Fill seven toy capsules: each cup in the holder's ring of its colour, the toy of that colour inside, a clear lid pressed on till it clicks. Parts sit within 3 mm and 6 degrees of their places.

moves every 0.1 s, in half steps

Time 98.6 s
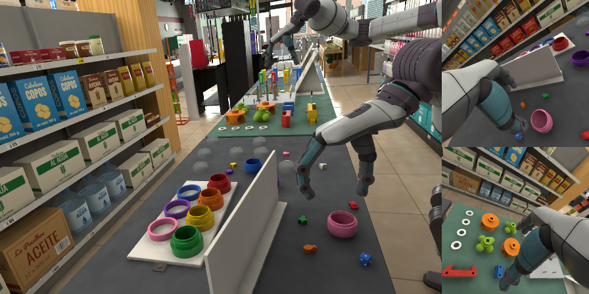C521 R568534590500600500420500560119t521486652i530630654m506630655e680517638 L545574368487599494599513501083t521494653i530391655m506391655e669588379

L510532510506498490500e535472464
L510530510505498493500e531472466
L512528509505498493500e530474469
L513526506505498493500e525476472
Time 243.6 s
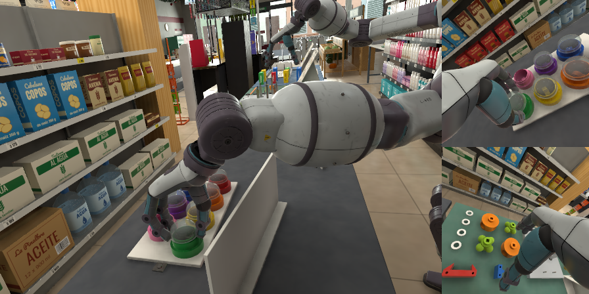C521 R569534590500600500420500560119t521486652i530630654m506630655e680517638 L471590370501600500596499472046t522476653i531409654m505409655e604545382

hold
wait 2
L497504499t501486498i499509499m501505499
L497506499t500501500i500501500m500501500
Li500499500m500499500
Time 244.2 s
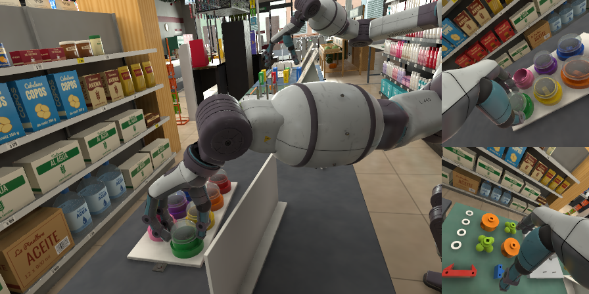C521 R569534590500600500420500560119t521486652i530630654m506630655e680517638 L471590370500600500596500472048t522477653i531409654m506409655e604545383

L497504499
L499492498t500499500i500499500m500498500
L500478500t500499500i500498500m500498500
L501468502501498502500t500504500i500494500m500495500
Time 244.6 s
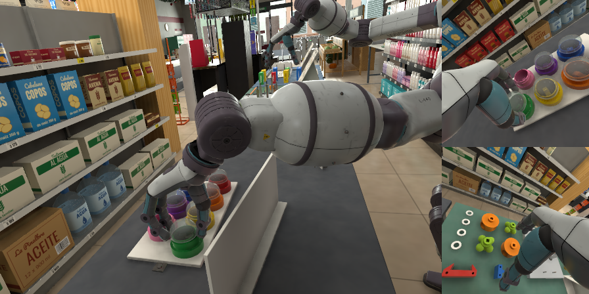C521 R568534590500600500420500560119t521486652i530630654m506630655e680517638 L470589370501600500596499472051t522479653i531407654m505407655e604544382

L502466503t500506500i500491500m500494500
L502476503i499494500
Lt500502500i499498500
hold
